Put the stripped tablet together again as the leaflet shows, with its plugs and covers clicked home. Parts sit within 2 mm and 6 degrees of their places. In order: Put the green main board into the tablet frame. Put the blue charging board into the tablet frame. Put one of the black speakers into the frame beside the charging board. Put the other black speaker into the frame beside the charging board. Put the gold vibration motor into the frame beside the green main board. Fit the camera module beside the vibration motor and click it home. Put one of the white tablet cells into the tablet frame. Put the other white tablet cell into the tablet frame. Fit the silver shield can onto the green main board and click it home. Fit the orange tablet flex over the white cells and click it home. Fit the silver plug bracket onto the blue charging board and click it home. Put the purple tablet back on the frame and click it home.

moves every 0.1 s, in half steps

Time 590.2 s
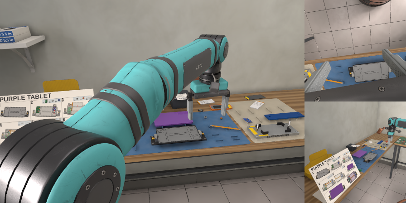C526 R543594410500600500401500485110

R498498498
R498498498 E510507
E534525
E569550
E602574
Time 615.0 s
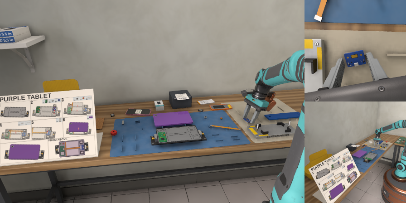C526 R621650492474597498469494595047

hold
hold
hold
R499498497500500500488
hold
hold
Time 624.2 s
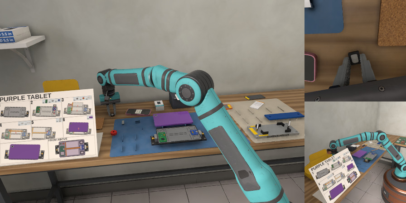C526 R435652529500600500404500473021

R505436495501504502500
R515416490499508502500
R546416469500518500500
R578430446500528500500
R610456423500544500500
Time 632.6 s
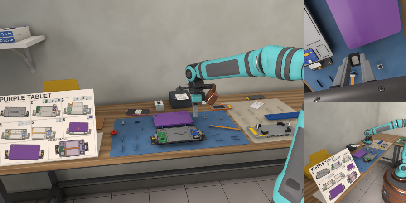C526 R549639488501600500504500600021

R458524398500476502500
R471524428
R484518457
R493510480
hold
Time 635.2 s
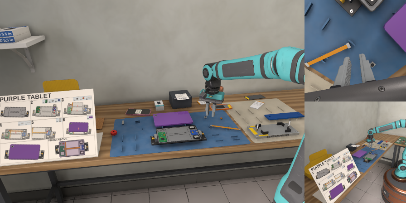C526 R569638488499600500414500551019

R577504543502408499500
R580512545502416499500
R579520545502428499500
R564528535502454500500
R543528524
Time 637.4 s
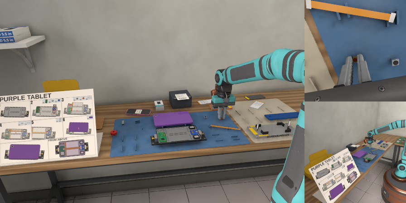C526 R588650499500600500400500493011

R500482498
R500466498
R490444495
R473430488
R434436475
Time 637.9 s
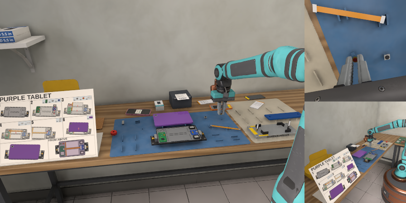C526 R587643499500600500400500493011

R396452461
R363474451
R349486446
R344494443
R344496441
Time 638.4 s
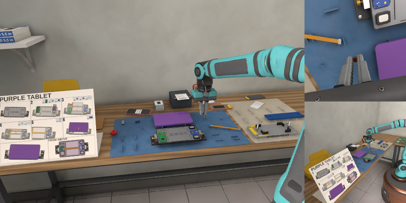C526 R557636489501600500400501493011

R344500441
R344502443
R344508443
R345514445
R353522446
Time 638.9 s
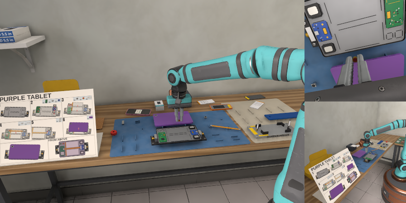C526 R525638477501600500400501493011

R367530451
R398530463
R434526473
R467516488
hold
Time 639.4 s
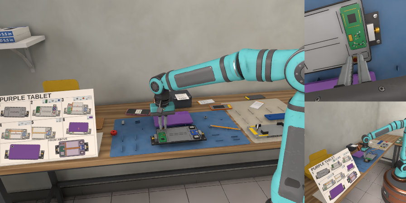C526 R507643471501600500400501493011

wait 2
R502498498
hold
R502504498
R502510498
R502510498
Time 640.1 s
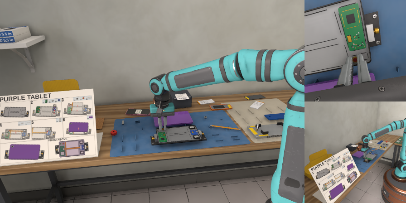C526 R507645471500600500400500493011

R502506498500500500505
hold
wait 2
R502496498
R502490498
R504482500
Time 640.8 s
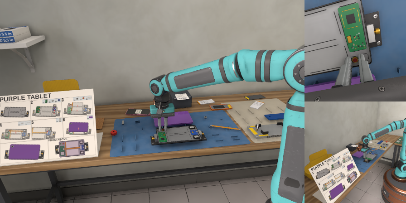C526 R507645471500600500400500493016

R516474507
R533468516500506500500
R560466530500522500500
R580466541500544502505
R592474549502564500500
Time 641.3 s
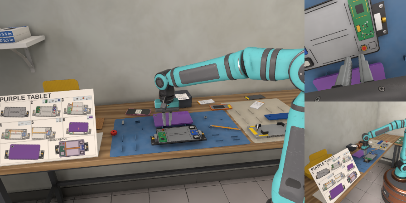C526 R513640474500600500400500499016

R596482551502578500500
R595488550502584500500
R595492550500588500500
R597494550500588500500
R596498550499590498500
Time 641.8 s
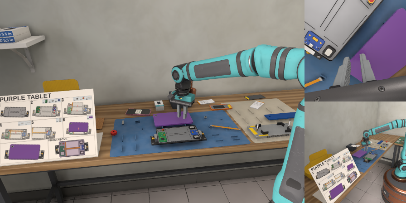C526 R532637485499600500415499553021

R595500549499588498500
R596502549501588499500
R598506551501588498500
R599510553501586498500
R597520553501572498500
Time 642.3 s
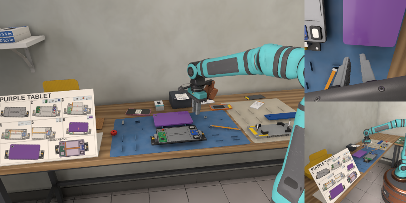C526 R554638497499600500470500595021

R589528549501552498500
R568532536500530498500
R544530521
R521518510
R508508502
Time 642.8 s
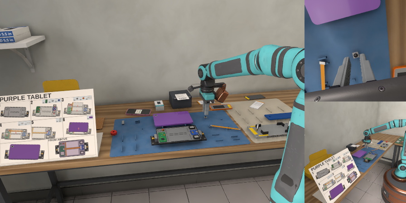C526 R567644504500600500494500600021

hold
hold
R500510498500498500500
R500522498
R500528498
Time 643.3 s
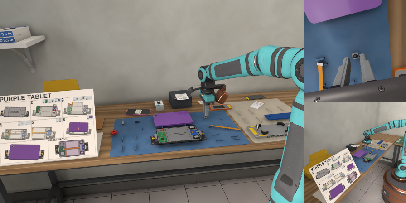C526 R568647504500600500493500600021

R500526498502498500500
R500516498
R500510498
hold
R502502500500500500489
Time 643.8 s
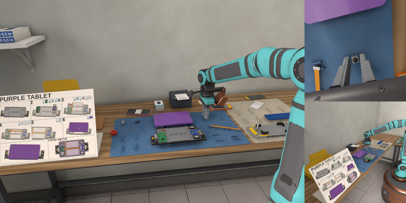C526 R568650504500600501492499600017

hold
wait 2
R500496498
R500484498
R498466496
R489444491
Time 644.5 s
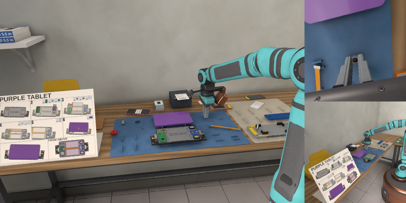C526 R568648504500600500492500600013

R471430484
R434438465
R398454446
R369476430
R355488423
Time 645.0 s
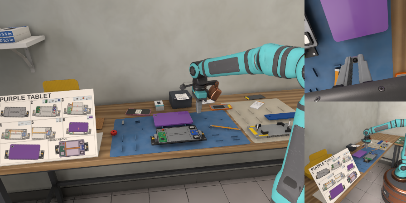C526 R556638498501600501492499600013

R352496421
R350500420
R352504421
R351510423
R359518425
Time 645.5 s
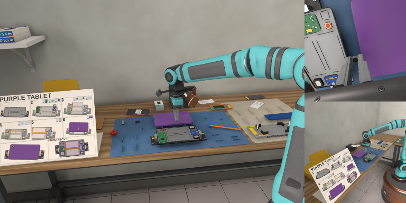C526 R522638480501600501492499600013

R373524432
R404528449
R436524465
R469516482
hold
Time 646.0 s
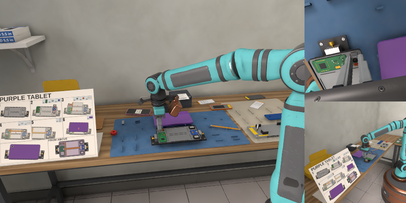C526 R503642471501600501492499600013

hold
hold
R502504500
R500510500
R500510498
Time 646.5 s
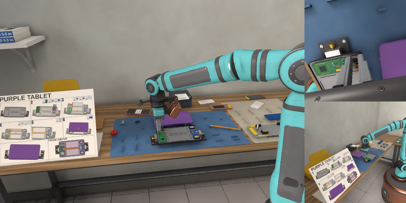C526 R502644470500600500492500600013

R502506498500502500510
R502498498500502500505
hold
R502490498
R502484498
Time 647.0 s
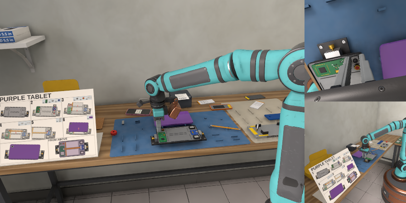C526 R502645470501600500493500600018

R502482498
R502486498
R502492498
R502494498500500502500
R502496500500500502482
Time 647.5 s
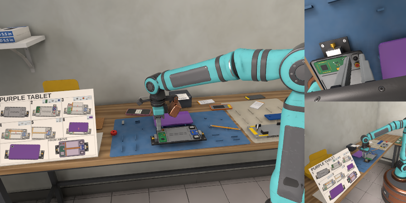C526 R502643470500600500493500600018

hold
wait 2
R502498498
R502504498
R502510498
R502516498
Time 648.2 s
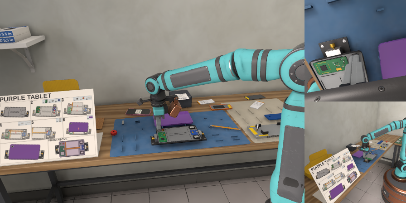C526 R502643470500600500493500600000

R502518498
R502520498
R502524498
R502526498
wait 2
R502510498
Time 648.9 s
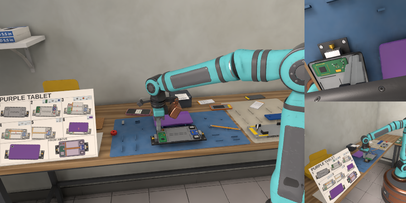C526 R502644470499600501493499600000

R504496498
R508484503
R515470513
R538452537
R560440560500498500500
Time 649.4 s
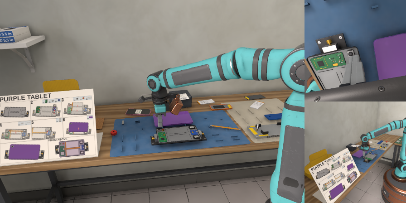C526 R505640474500600500493500600000

R584438586
R599442601500496500540
R608454612500496500540
R611464615502496500540
R612478618502496498530
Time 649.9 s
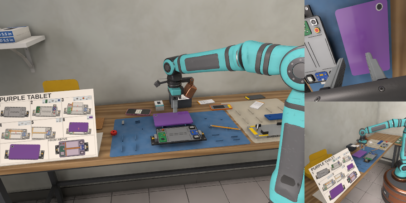C526 R526630496499600499490500600054

R613486619502496498500
R613492620502494498500
R614496619
R615500620502494498500
R614504619
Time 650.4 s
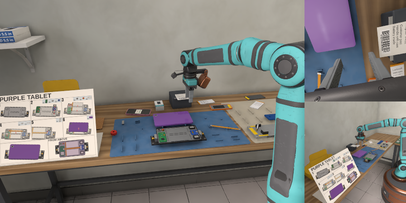C526 R547629518499600500487500599055

R614512620500494498500
R613522619
R610536617500496500500
R606550611502496500500
R597562602
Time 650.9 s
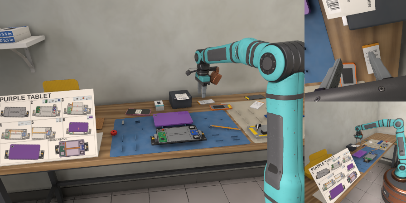C526 R572635545499600499483500599055

R585566589502498498500
R560560565
R538548539
R517526517
hold
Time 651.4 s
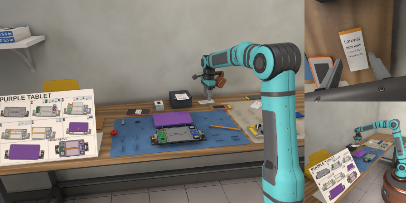C526 R582646556500600500483500599055

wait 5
R498498498
hold
hold
hold
R498502498
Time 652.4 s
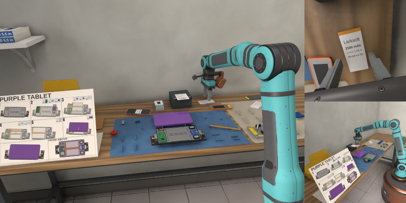C526 R582646556500600500483500599055

R494508497
R490516496
R490520496
R494522497
R498520500
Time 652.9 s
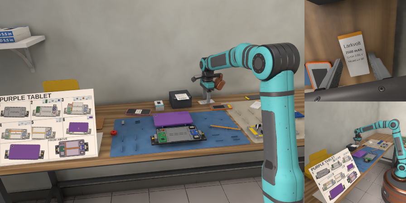C526 R581649556500600500483500599055

R500516500
hold
R500504498500498500500
R500500498500498500488
hold
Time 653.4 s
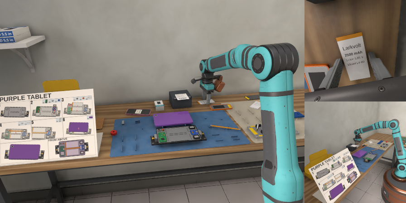C526 R580652556500600500482500598054

hold
hold
R500496498
R497486493
R493470484
R482444466
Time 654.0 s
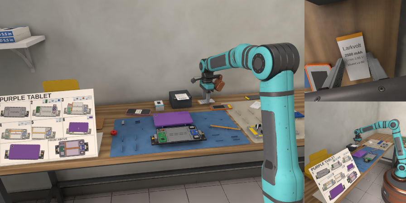C526 R580650555500600500482500598047

R472422444500502500500
R459404423
R450398406500502500500
R444406393500504500500
R437420382
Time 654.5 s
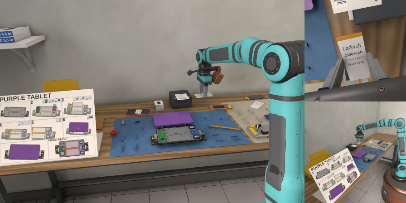C526 R570631538500600501484499599047

R434440373500504500500
R430454367500504502500
R428472364498504502500
R427482362498504502500
R426492363498504500500
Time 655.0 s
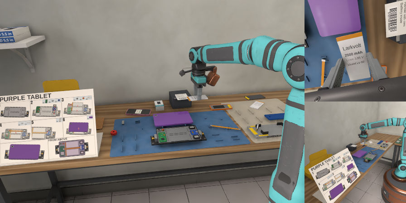C526 R556624510500600500487500599047

R426498361500504500500
R427504360500504502500
R428510360500504502500
R427520363498504502500
R428530366498504502500
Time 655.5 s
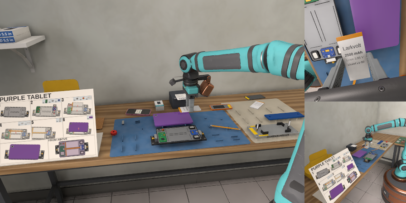C526 R540626481500600501490499600047

R429548368498504502500
R433560375498504502500
R440572386
R450572404
R463560429
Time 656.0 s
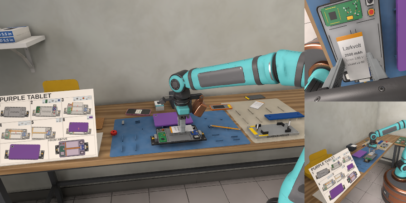C526 R528637459500600500492500600047

R476544452500500500500
R488524475
hold
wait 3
R500498498
R500502498
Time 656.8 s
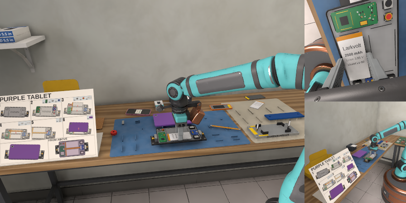C526 R525643453500600500492500600047

R500508498
R502512498
hold
R502502498500500502510
R502500498500500500504
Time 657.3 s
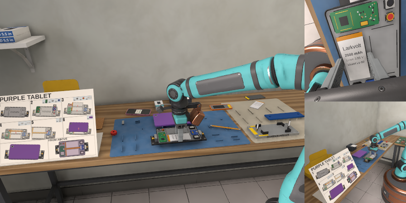C526 R525645453500600500492500600057

hold
hold
R502496500
R502490500
R510480505
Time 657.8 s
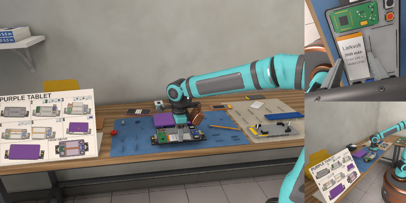C526 R525645453500600500492500600051

R525472514
R554468532
R586466553500496500500
R613466571500490500504
R630468581500484500500
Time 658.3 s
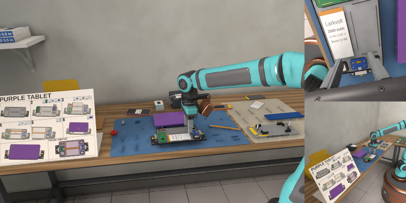C526 R539638463500600499489501599055

R636472585502480500500
R639478585502478500500
R639484586502476498500
R641490587502474498500
R640494588501472496500
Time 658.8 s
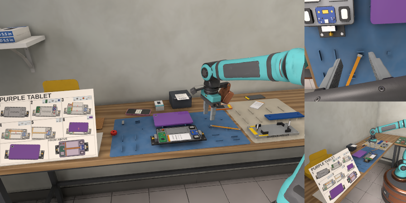C526 R568635481499600500473500596055

R640496588501472498500
R640496589501472498500
R641498588503474499500
R641498588503474497500
R640498588503474497500
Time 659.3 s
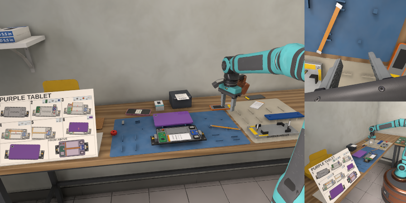C526 R597634499499600500455500589055

R640500588502472496500
R641504589501472498500
R641508587501472498500
R639514587501474498500
R637520587501474498500
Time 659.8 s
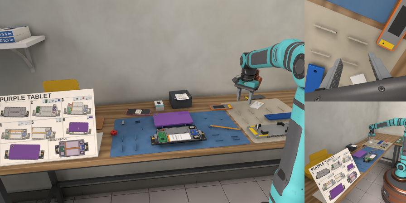C526 R626636518499600500438499578055

R637526587501478498500
R633534583501482498500
R624538577500488497500
R600540563
R569536544
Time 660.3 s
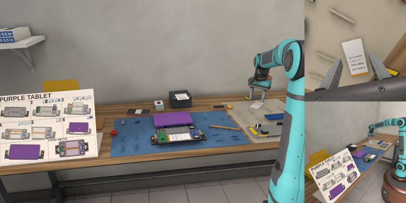C526 R651644534499600499430500572055

R537526525
hold
R503504503
hold
hold
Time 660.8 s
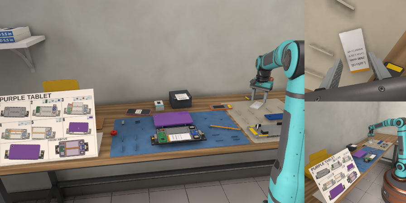C526 R654646536500600500430500571055

hold
R494510497
R491520494
R491528494
R494522497
R497514500
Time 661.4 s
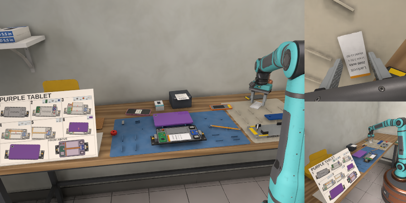C526 R653650536500600500430500571055

R499508499
hold
R499500496501498501488
R499498499
hold
